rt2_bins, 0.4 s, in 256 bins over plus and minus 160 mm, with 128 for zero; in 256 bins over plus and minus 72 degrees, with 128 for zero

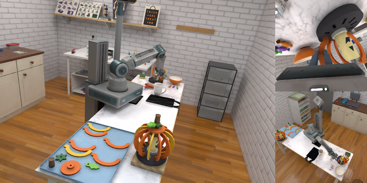R 104 779 83, -8 82 -56, -95 10 29, 19. Base. Camera 893 -1174 738, -45 81 -38, 85 52 11

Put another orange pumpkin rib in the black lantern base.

0 127 128 122 128 128 128 255 128 128 128
